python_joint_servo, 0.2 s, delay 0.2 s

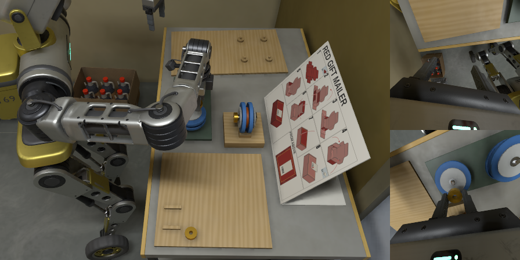R joints 102 30 -103 97 -80 83 -95, 451 -105 119, 0 0 -100, 35 94 0, 33. L joints 104 70 -99 111 -84 92 5, 400 322 141, 0 0 -100, -58 -82 0, 83. Torso joints 416. Base. Camera 269 -777 909, 15 58 -80, 97 -25 0
right.servo_j([1.783, 0.528, -1.790, 1.689, -1.396, 1.443, -1.660])
right.gripper.move(0.033)
left.servo_j([1.816, 1.215, -1.727, 1.929, -1.463, 1.611, 0.094])
left.gripper.move(0.083)
torso.move(0.416)
base.move(0.000, 0.000, 0.000)

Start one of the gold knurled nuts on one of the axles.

right.servo_j([1.788, 0.534, -1.798, 1.727, -1.399, 1.431, -1.628])
right.gripper.move(0.028)
